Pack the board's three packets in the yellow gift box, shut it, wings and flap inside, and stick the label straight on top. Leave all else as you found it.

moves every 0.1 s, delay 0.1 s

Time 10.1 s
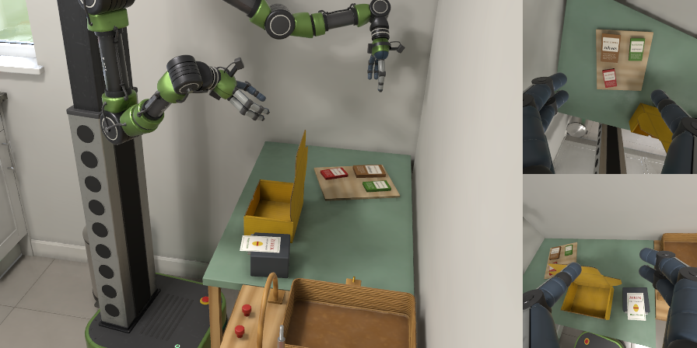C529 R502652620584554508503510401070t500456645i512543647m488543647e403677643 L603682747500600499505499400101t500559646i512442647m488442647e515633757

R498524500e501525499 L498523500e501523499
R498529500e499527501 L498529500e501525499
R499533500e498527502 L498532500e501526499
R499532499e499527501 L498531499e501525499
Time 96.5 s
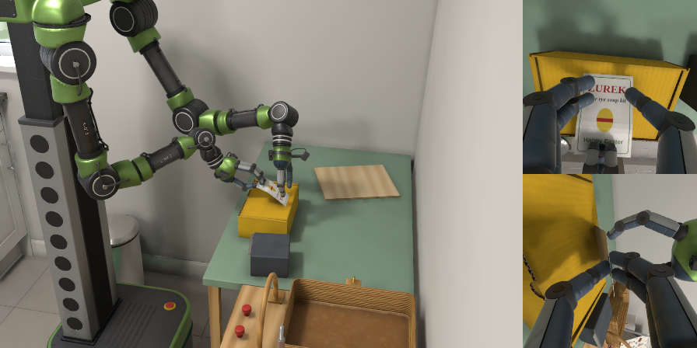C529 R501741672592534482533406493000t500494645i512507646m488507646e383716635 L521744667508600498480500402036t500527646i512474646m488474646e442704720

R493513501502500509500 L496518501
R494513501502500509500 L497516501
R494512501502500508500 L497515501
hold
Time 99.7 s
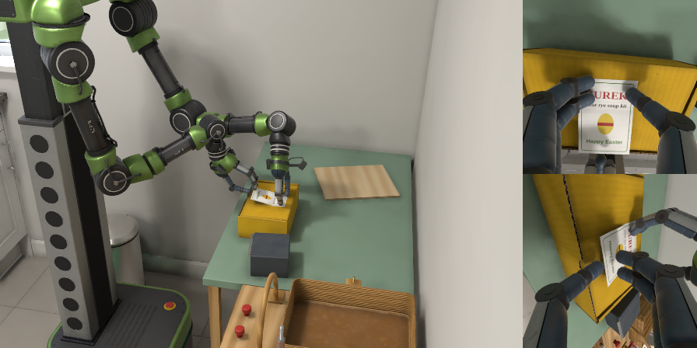C529 R492746674575565485564424487017t500483646i512516646m488517647e389715638 L520750667509600498480500402036t500527646i512474646m488475646e440704720

R470497496497500486500
R464494489497499488500t500494500i500506500m500506500 L495506501
R461492480498500491500 L488503503
R463491477499500494500t500495500i500505500m500505500 L480502504m500497502
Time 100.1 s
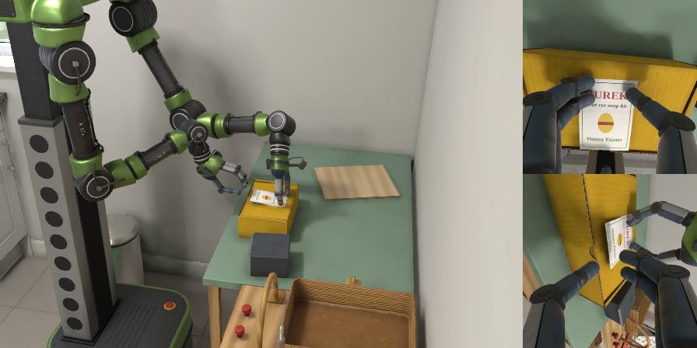C529 R481744670583553484552415490029t500476646i512522646m488522647e375717631 L519750667509600498480500402037t500528646i512474646m488475647e440705720

R468492478499500496500 L473502506
R476494485499500497500 L469502507
R486496492 L468503508t500499499m500497501
R494498497i500501500 L468503508
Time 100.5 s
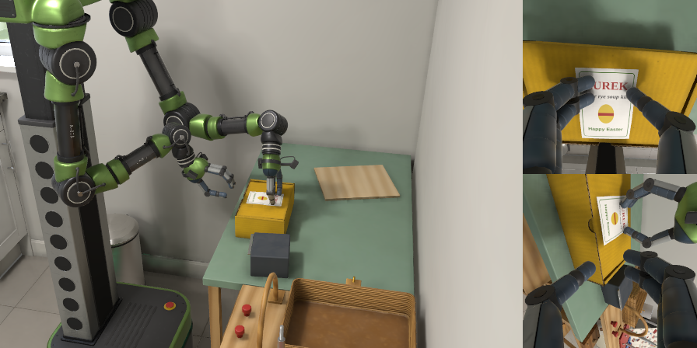C529 R474742665585550484549414491034t500474645i512524647m488525647e366716624 L510750669509600498479500402037t500528646i512474646m488474647e432709723

L469503508
L470504508
L473505507
L478506506
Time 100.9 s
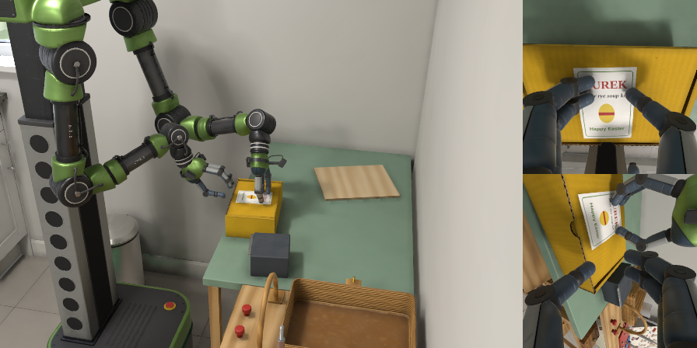C529 R474742664585550483549414491034t500474645i512525647m488525647e365716624 L501750671509600498479500402037t500527645i512474646m488474647e425712726

hold
Lm500497501
hold
R500500500
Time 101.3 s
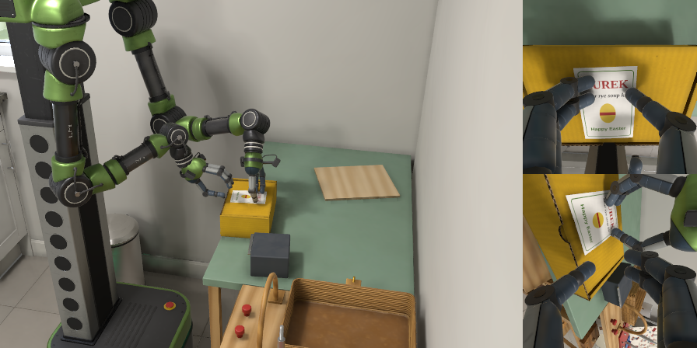C529 R474742664585550483549414491034t500474645i512525647m488525647e365716624 L499750671509600499479500402036t500527645i512474646m488475646e422713727

hold
R498500501m500499500 Lm500496502
R492504504500498501500t500504499i500497499m500496499
R485508509500497502500t500503500i500497500
R477515515501495503500t500505500i500496500m500495500
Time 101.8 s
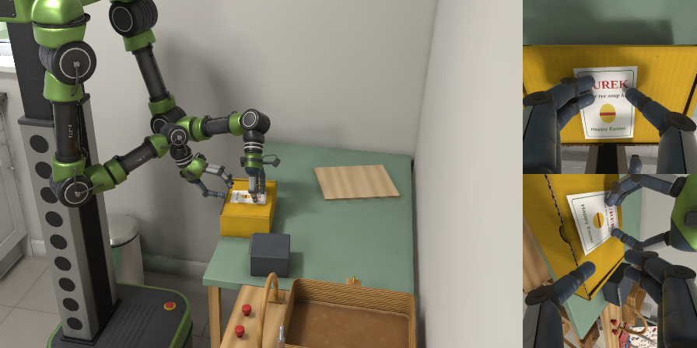C529 R473742665585551484550414491031t500475645i512524646m488523647e365716623 L499750671509600499479500402036t500527645i512474646m488475646e422713727

R473521519501494504500i500496500m500495500
R477532521t500504500i500496500
R486539520500496502500t500505500i500496500m500495500 Lm500495502
R495542518i500496500 L497504501
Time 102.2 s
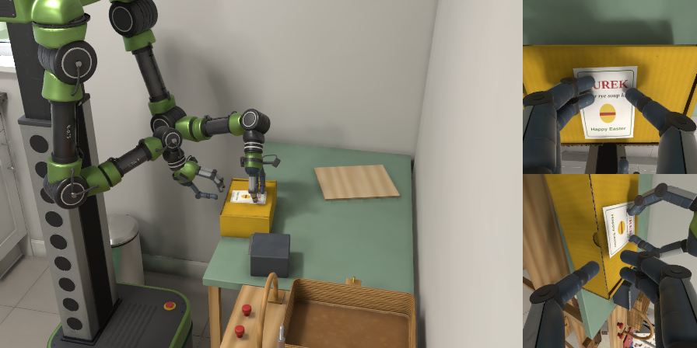C529 R465750671584554489553416493022t500480645i512520646m488518646e363715620 L499750671509600499479501402037t500527645i512474646m488474646e422713727

R502538514t500501500i500500501m500499500 L497503501
R510527508t500503499i500497499m500497499 L498502502
R517516503501500501500t500501500i500498500m500499500 L499502502
R522507499t500502499i500498499m500498499 L500503502m500496502
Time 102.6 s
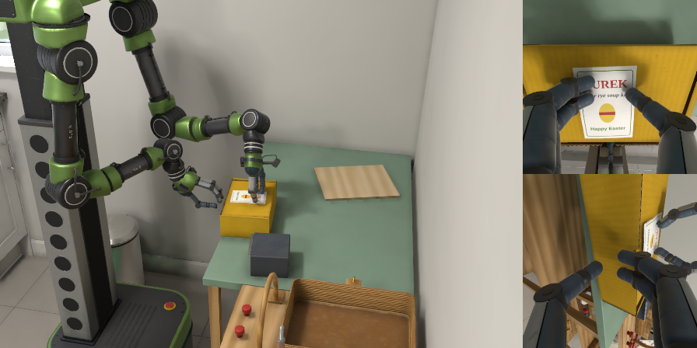C529 R466761675584554490554416494015t500484645i512517646m488515646e366716622 L499750671509600499479500402037t500527645i512474646m488474646e422713727

R524503498t500505499i500497499m500496499 L501503501
R526500497t500508497i500496499m500494498 L501503501m500496502
R528500496 L502503501
R530500496t500496502i500505503m500506503 L502504501
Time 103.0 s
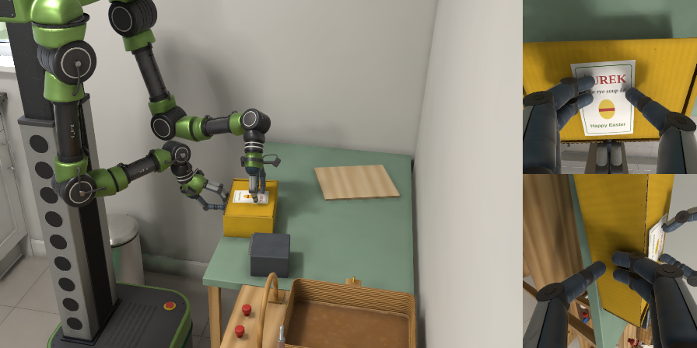C529 R474763674583555491554416494001t500491643i512508643m488509644e369716626 L500750671509600499479500402038t500527645i512474646m488472647e423712727

R529501496i500508504m500507503 L503503500
R529500496i500510505m500506502 L502503500m500499501
R528499496i500510504m500506501 L502502500m500500501
R527499496i500510504
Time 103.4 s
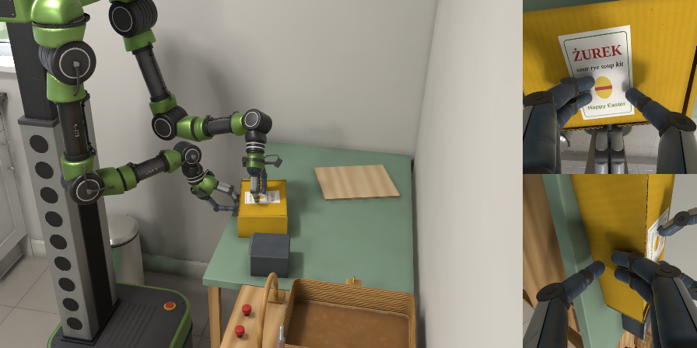C529 R482763673583555491554416494011t500485646i512512646m488514646e375717630 L501750671509600499479500402038t500527645i512474646m488471647e424712726

R524499497m500501500 L501502501m500501501
R517499498i500508502m500499500 L501503501
Ri500507502 L500504501m500501500
hold
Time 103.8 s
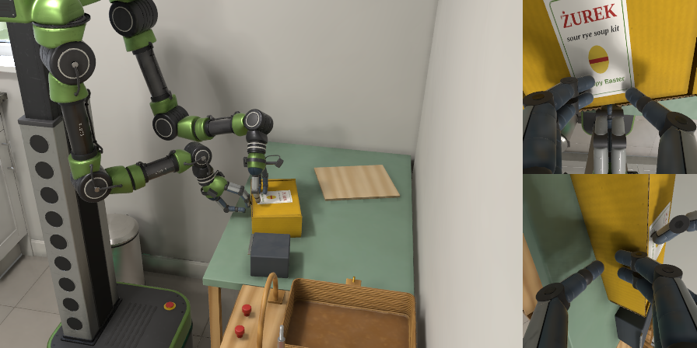C529 R490763673583555491555416494014t500484646i512515647m488515647e379717633 L502750671509600498479500402037t500527645i512474646m488473648e424712726

Ri500507502 Lm500501500
Lm500501500
hold
Lm500501500
hold
R497497500t500497500i500510501m500502500 L498498500
R489494501i500511501 L498489500
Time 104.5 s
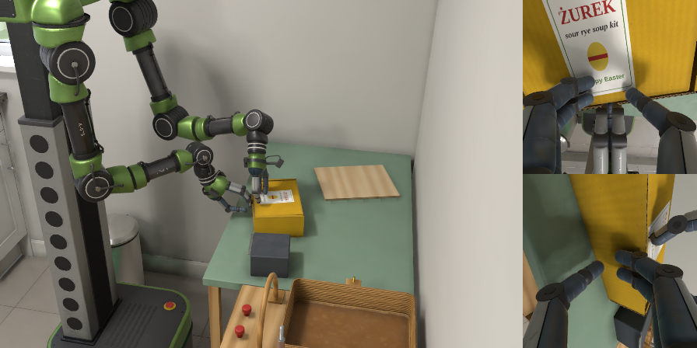C529 R490763673583555491555416494014t500484646i512515647m488515647e379717633 L502751671509600498479500402037t500527645i512474646m488473647e424712726

R481488499t500494500i500514501m500506500 L498477504499500499500t500501500i500498500m500499500
R474482493501501500500t500496500i500508500 L498465510499500497500
R474474483503503499500t500493500i500502499m500507500 L495462525499501493500t500504500i500496500m500496500
R477468470505505499500i500498499 L492467543499503488500
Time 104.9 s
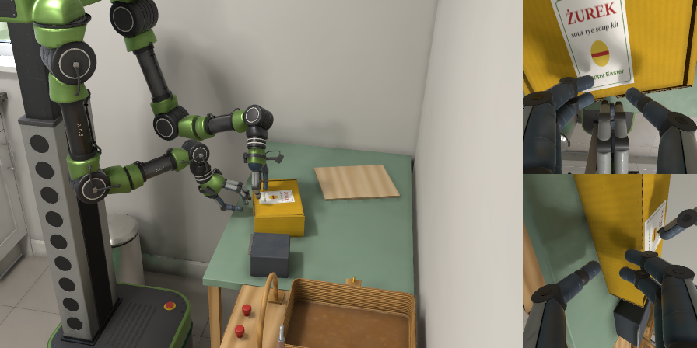C529 R484759671583555490555416493028t500479646i512528648m488520647e373717629 L502744673510599498479500402039t500528645i512473646m488473647e424712727

R481464459506507500500t500493500i500501499m500508500 L489474558498504483500t500505500i500495500m500495500
R484461454506507500500t500495500m500506500 L487479567498505481500
R485460452506507500500t500493500i500506500m500507500 L487480570498505480500t500505500i500495500m500494500
R485460452506508499500i500505500m500506500 L487480571499505480500i500496500m500496500
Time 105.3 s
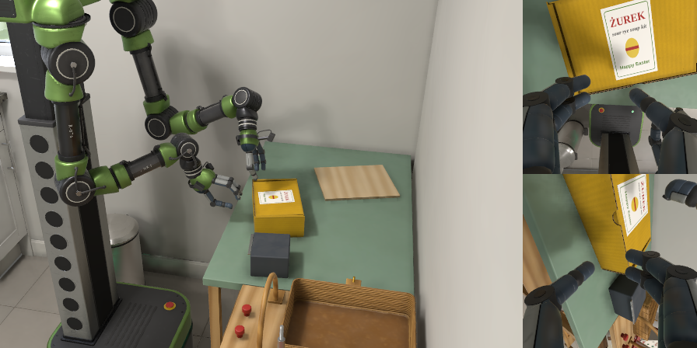C529 R478746657582556488554417483041t500470646i512529647m488529647e364716626 L498734693531595494475502403050t500534645i512467646m488467647e410716736

R485460451507508499500t500493500i500507500m500507500 L488481570499505480500t500506500i500494500m500494500
R484461451507508499500t500494500i500506500m500506500 L487482569499505480500t500504500i500496500m500496500
R485462453506507500500t500493500i500507500m500506500 L488483566499505481500t500505500i500495500m500495500
R486465457505507500500m500505500 L489484560499505483500t500503500
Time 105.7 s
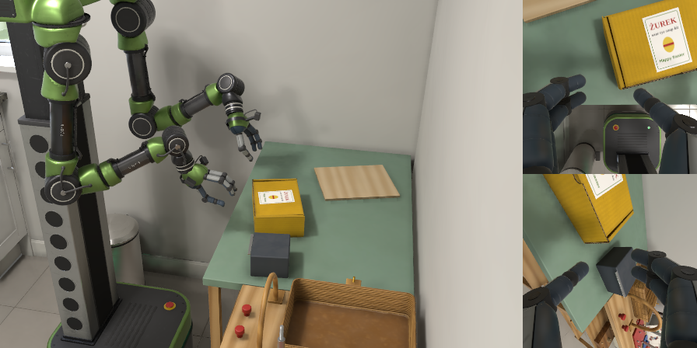C529 R474735643581556487552419473054t500464646i512535647m488535647e357715627 L495729713548587491470506405060t500539645i512463646m488463647e394717739

R489470463505506500500t500495500i500505500m500505500 L491487550499504485500t500503500i500497500m500497500
R491476470504505499500 L493490540499503488500
R493483479503504499500 L495494528500502492500
hold
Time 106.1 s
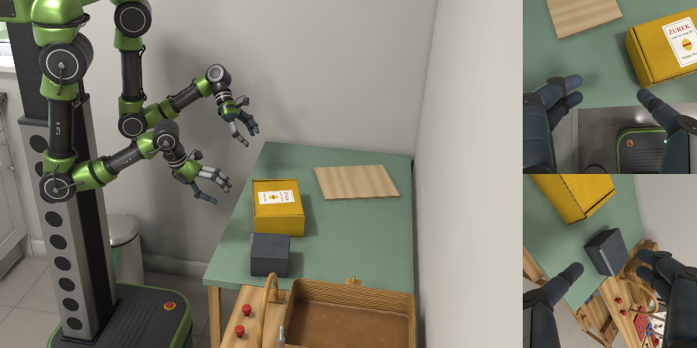C529 R471725631581557485550421465065t500458646i512540647m488540647e356715630 L492724729561578487467510406066t500542645i512460646m488459647e387716737

hold
L499499502
hold
hold
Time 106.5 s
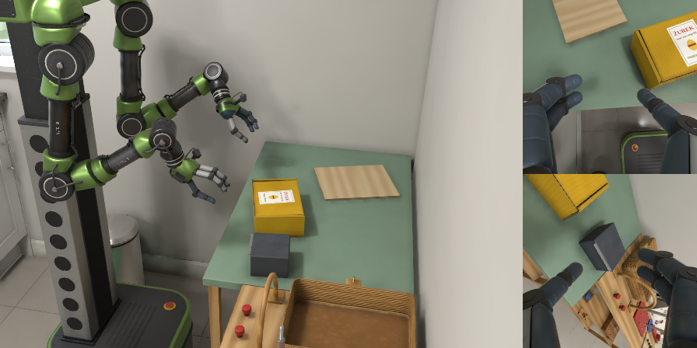C529 R470724629580557484549421464065t500458646i512541647m488540647e356715631 L491724731563577487467511406066t500542645i512459646m488459647e387716736

hold
hold
hold
hold
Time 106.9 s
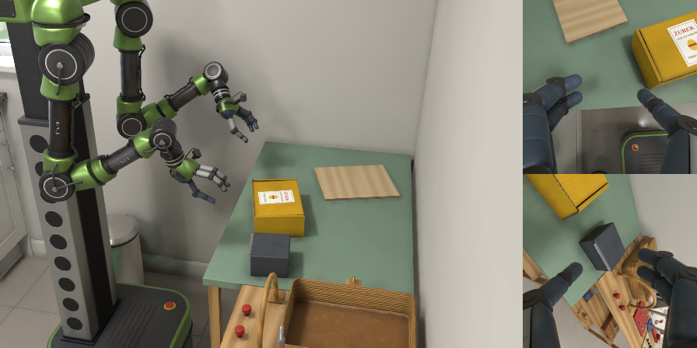C529 R470724629580557484549421464065t500458646i512541647m488540647e356715631 L491724731563577487467511406066t500542645i512459646m488459647e387716736

hold
hold
hold
hold
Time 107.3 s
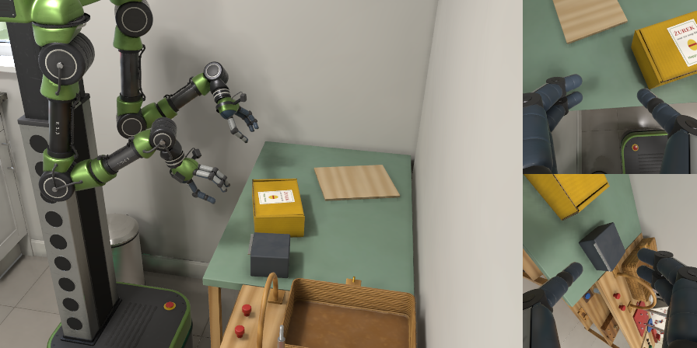C529 R470724629580557484549421464065t500458646i512541647m488540647e356715631 L491724731563577487467511406066t500542645i512459646m488459647e387716736

done
